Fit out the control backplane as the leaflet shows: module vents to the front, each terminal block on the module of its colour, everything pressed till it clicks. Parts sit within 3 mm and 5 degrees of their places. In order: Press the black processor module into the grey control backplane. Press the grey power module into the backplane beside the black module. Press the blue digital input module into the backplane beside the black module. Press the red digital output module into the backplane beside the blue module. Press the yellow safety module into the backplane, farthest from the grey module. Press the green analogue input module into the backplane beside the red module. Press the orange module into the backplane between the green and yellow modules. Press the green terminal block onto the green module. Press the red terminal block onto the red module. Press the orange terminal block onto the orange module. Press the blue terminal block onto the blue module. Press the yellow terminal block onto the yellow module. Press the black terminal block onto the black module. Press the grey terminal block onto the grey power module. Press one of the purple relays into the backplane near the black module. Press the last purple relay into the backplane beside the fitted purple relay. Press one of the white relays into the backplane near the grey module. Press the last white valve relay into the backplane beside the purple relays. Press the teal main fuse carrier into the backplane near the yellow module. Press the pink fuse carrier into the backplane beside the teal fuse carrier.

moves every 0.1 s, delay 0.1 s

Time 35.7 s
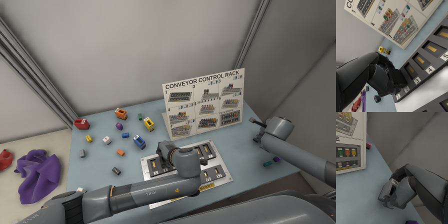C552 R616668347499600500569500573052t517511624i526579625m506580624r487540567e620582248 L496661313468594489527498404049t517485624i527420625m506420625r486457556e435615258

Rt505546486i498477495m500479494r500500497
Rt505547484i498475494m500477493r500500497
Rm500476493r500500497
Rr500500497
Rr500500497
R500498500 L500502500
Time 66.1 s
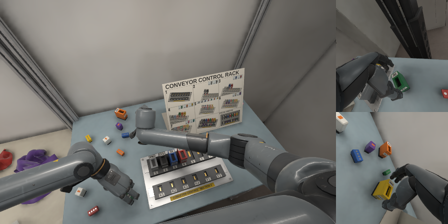C552 R473662361528594520441500581067t517506623i527590625m506589624r487540567e557606297 L458656279500600500410500544076t517500623i528407625m506407624r487460566e376574239

R499510500t500505500i500495500m500495500
R501505500t500505500i500495500m500495500
Rt500504500i500495500m500495500
Rt500499500i500495500m500500501
Rt500501500i500499500m500499500
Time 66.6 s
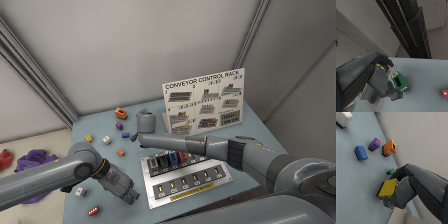C552 R472667361527594521440499580054t517512623i527582625m506582625r487540567e556607296 L458656279500600500410500544076t517500623i528407625m506407624r487460566e376574239

Rt501518498i499493499m500492498r500500499
Rt503536492i499484498m500483496r500500497
Rt505546485i498478496m500478494
Rm500478493r500500497
Rt505546484i498475495m500475493r500500497
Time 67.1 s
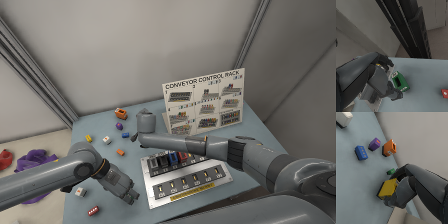C552 R472668361527594521440499580050t516515623i527581625m506581624r487540564e556607296 L458656279500600500410500544076t517500623i528407625m506407624r487460566e376574239

Rt505545484r500500497
R500498500r500500497
R500490500
R500480499r500501497
R503467497500501500500e509494507
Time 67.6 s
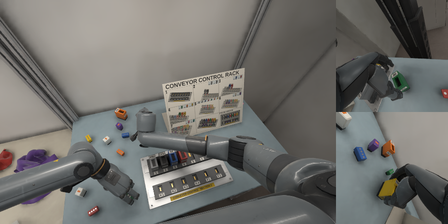C552 R472665361527594521440499580049t516515623i527580625m506581625r487540560e557607296 L458656279500600500410500544076t517500623i528407625m506407624r487460566e377574239

R507457492e514493507
R517456483500502500500r500501499e522496500
R527463473499503500500e529500492
R535477466499504499500e535503485
R541490461500504499500
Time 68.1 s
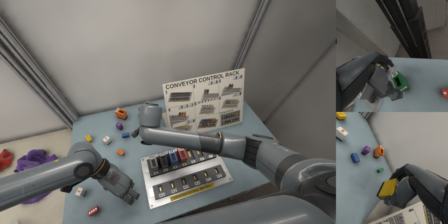C552 R482645352527594520443499582049t516515623i527580625m506581625r487542557e567605296 L458656279500600500410500544076t517500623i528407625m506407624r487460566e377574239

R542498459500504499500
R542500459499505499500
R543500460499505499500
R545500461499505499500e541490469
R547501464499506499500e542484468
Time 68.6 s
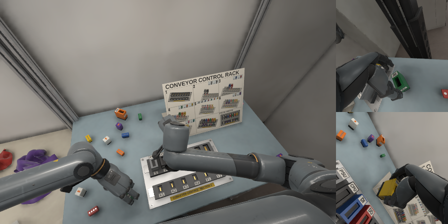C552 R507643329529594517451499587049t516515623i527580625m506581625r487542557e594604277 L458656279500600500410501544076t517500623i528407625m506407624r487460566e377574239

R549501468500506499500e541479467
R552500477500507499500e541472468
R554501489499509499500e538466472
R552505506499510499500e530466481
R547512520500510499500e520472490
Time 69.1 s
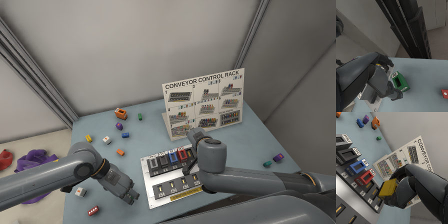C552 R533644320532594513463500593049t516515623i527580625m506581625r487542557e611592264 L458656279500600500410500544076t517500623i528407625m506407624r487460566e376575239

R534524521500508499500e508488495
R521533514500505500500e500502496
R510530507t507546483m500476493r500501499e496508497
R503521501500501500500e496508498
R500510499
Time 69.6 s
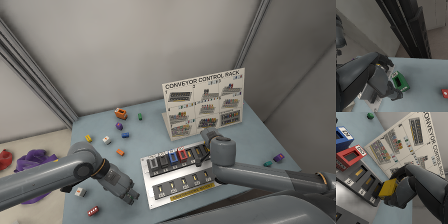C552 R546657327533594509472501596049t517515623i527580625m506581625r486543557e616587260 L458656279500600500410500544076t517500623i528407625m506407624r487460566e376574239

hold
R500500500
hold
R500500500 L500501500t500496500i500503500m500503500
R498500500500499500500 L500506500500499500500t500493500i499506500m500505500
R497501501 L501513500m500505500
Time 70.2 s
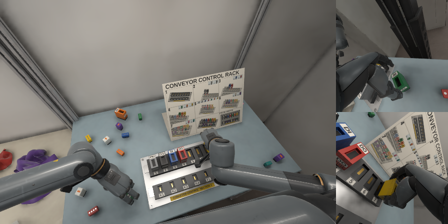C552 R546659327533594509473501596049t517515624i527581625m506581625r486543556e615588260 L458656279500600500410500544075t517499623i528408625m506407624r487460566e376574239

R498502501 L501519500500499500500t500494500i499506500m500505500
R500502501 L500521500t500494500i499506500m500505500
R500503500 L500516500t500495500i499505500m500505500
R500504500 L500510499t500495500i500505500m500505500
R500504499 L500505499t500495500i500501500m500505500
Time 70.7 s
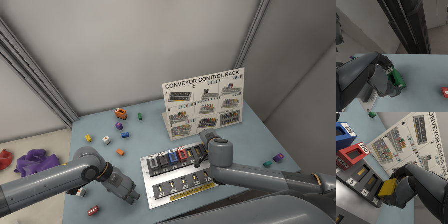C552 R545660327533594509472501596049t517515624i527581625m506581625r486543556e615589260 L458665279500600499410500543056t517489623i527417625m506415624r487460566e379579239

R500503499 Lt500501500i500499500m500505500
R500502500 Lt500500501i500501500m500500501
L500501500t501482498i499509499m500507498r500500499
R500501500 Lt503464492i499518498m500515496r500500497
Lt505453484i498524495m500522493
